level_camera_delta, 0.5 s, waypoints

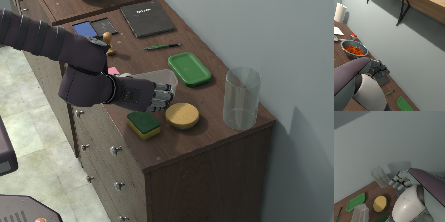R -77 857 1041, 1 57 82, 97 20 -15, 114, tips 15 -24 137, 21 109 141, 4 109 141, -13 110 136, -28 111 118. L -323 820 1466, 91 38 -17, -15 -9 -98, 114, tips 15 24 137, 21 -109 141, 4 -109 141, -13 -110 136, -28 -111 118. Camera 1147, -1 67 74, 100 1 0

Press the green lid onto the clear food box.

R519537625440462511500 L500500500
